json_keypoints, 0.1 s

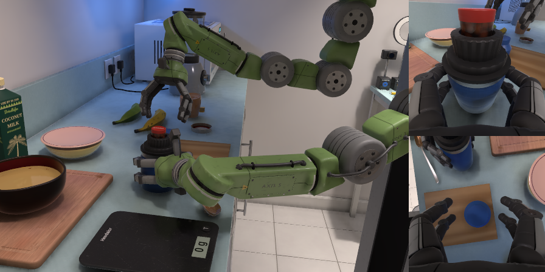R 613 -179 122, 21 41 -89, 89 -46 0, 88, tips 18 -52 147, 18 52 147, -18 52 146, -18 -52 147. L 650 0 52, 25 -93 -28, -97 -26 -1, 73, tips 18 44 146, 18 -45 147, -18 -48 147, -18 46 147. Base. Camera 745 843 437, -22 -91 -34, -97 22 4
{"right": {"points": [587.4, -228.5, 228.3, 565.4, -154.4, 121.8, 660.8, -204.4, 121.8], "thumb": [18.2, -52.2, 146.9], "index": [18.4, 51.6, 146.8], "middle": [-18.4, 51.6, 146.5], "ring": [-18.4, -51.9, 146.6]}, "left": {"points": [619.6, 110.9, 85.2, 605.2, -12.3, 51.3, 694.6, 11.9, 51.8], "thumb": [18.5, 43.9, 146.1], "index": [18.4, -44.6, 146.6], "middle": [-18.4, -47.6, 146.6], "ring": [-18.4, 45.8, 146.6]}, "base": [0.0, 0.0, 0.000]}

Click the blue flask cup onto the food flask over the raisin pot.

{"right": {"points": [588.2, -228.7, 211.8, 570.7, -157.4, 105.3, 656.1, -203.1, 104.6], "thumb": [18.2, -46.1, 146.9], "index": [18.4, 46.6, 146.8], "middle": [-18.4, 46.6, 146.5], "ring": [-18.4, -46.9, 146.6]}, "left": {"points": [618.8, 112.0, 84.6, 611.7, -9.4, 51.2, 686.7, 10.9, 51.8], "thumb": [19.0, 15.6, 141.2], "index": [19.4, 2.3, 131.7], "middle": [-17.4, 0.3, 132.7], "ring": [-17.4, -2.2, 135.0]}}
